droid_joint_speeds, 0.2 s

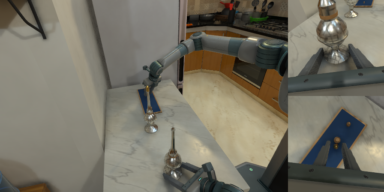R joints 82 84 -99 97 60 -73 -87, 503 -730 41, 13 -41 -90, -95 -31 0, 36. L joints 35 17 -49 98 -120 48 -25, 619 -128 17, 29 -84 -46, -95 -32 0, 78. Torso joints 654. Base. Camera 823 232 667, -24 -81 -54, -94 34 -9

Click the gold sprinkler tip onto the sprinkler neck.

[-0.05, -0.02, -0.02, -0.02, -0.02, 0.05, 0.03, 0.72, 0.00, 0.00, 0.00, 0.00, 0.00, 0.00, 0.00, 0.47, 0.000, 0.000, 0.000, 0.00]
